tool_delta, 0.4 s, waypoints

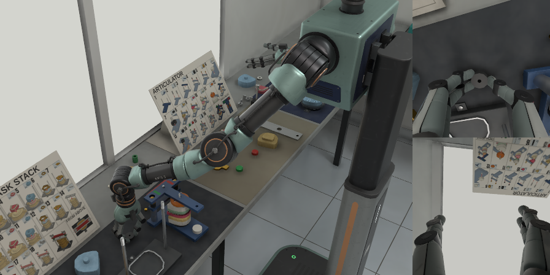R 211 884 1768, -81 25 53, -52 12 -85, 126, tips 0 -75 146, 12 74 147, -12 74 147. L -247 1198 1092, 0 100 0, 78 0 62, 20, tips 0 18 145, 12 -20 147, -12 -19 146. Base. Camera 2019, 0 59 81, 100 0 0

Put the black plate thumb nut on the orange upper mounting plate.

R500500500t500500500 L500499450500500500485t500485494i500514495m500512496
